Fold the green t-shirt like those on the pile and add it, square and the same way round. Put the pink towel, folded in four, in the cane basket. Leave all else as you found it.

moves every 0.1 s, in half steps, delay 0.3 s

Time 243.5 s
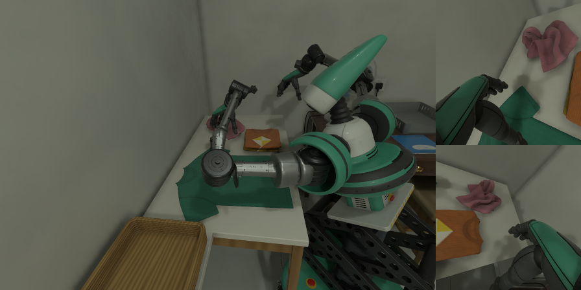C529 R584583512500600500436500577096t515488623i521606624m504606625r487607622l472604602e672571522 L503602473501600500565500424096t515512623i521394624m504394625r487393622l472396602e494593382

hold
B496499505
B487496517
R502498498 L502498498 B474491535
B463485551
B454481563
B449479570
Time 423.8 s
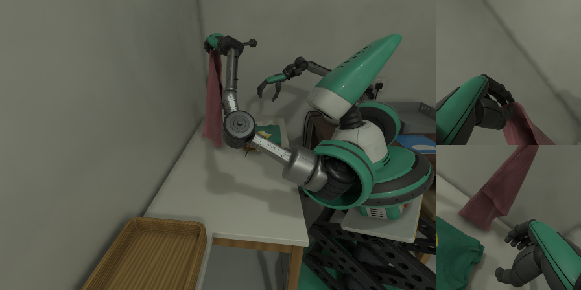C529 R560587527471596505406471517051t515514624i521580626m504580625r487580622l472583609e673585518 L497526512471562573523579443001t516453620i522437626m504437625r487443622l473441610e512570398

hold
hold
hold
hold
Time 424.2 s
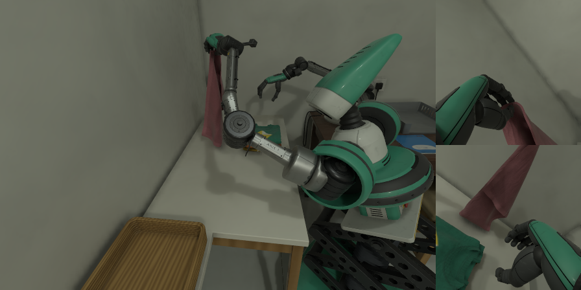C529 R560587527471596505406471517051t515514624i521580626m504580625r487580622l472583609e673585518 L497526512471562573523579443001t516453620i522437626m504437625r487443622l473441610e512570398

hold
hold
hold
hold
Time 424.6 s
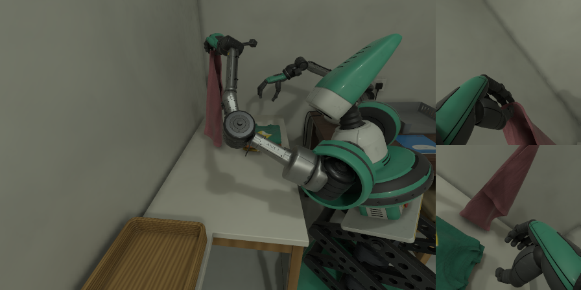C529 R560587527471596505406471517051t515514624i521580626m504580625r487580622l472583609e673585518 L497526512471562573523579443001t516453620i522437626m504437625r487443622l473441610e512570398

hold
hold
hold
hold
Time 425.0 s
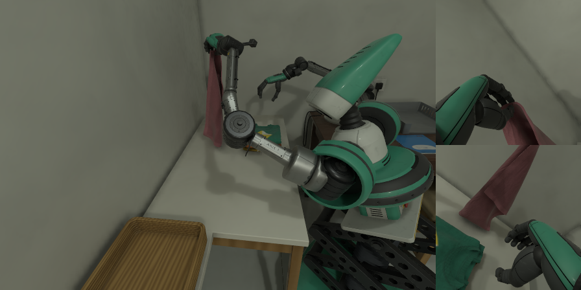C529 R560587527471596505406471517051t515514624i521580626m504580625r487580622l472583609e673585518 L497526512471562573523579443001t516453620i522437626m504437625r487443622l473441610e512570398

hold
hold
hold
hold
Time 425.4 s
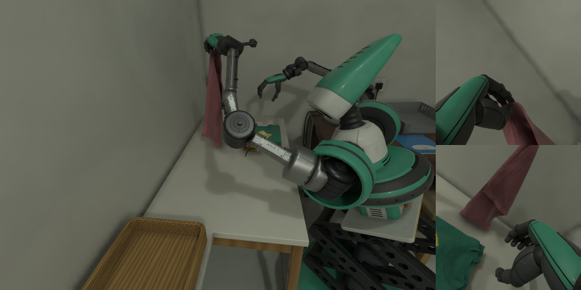C529 R560587527471596505406471517051t515514624i521580626m504580625r487580622l472583609e673585518 L497526512471562573523579443001t516453620i522437626m504437625r487443622l473441610e512570398

hold
hold
hold
hold
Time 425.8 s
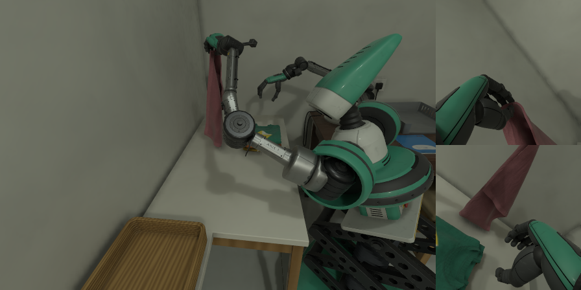C529 R560587527471596505406471517051t515514624i521580626m504580625r487580622l472583609e673585518 L497526512471562573523579443001t516453620i522437626m504437625r487443622l473441610e512570398

hold
B497500505
B489501515
L502496496 B478501530
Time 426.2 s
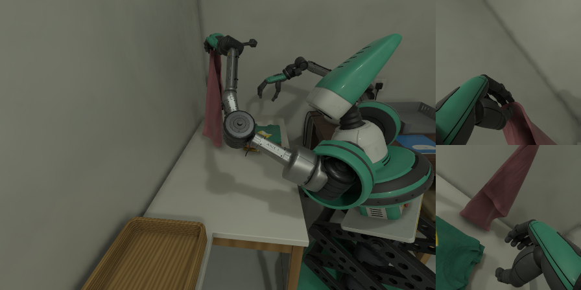C529 R560587527471596505406471517051t515514624i521580626m504580625r487580622l472583609e673585518 L497526512471562573523579443001t516453620i522437626m504437625r487443622l473441610e512570398

B467502544
B458502557
B451502567
B446501574
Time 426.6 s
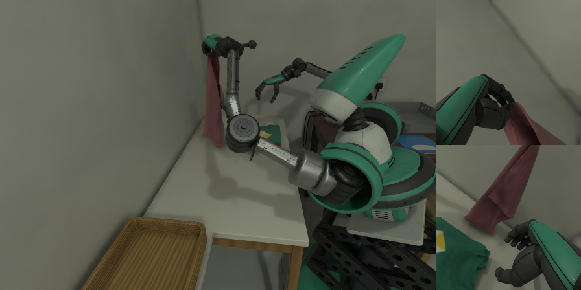C529 R556587520471596503405471512051t515514624i521580626m504580625r487580622l472583609e670585517 L493527501467562571526578444001t516453620i522437626m504437625r487443622l473441610e515570390

B444500578
B443500579
B444501578
B447501574
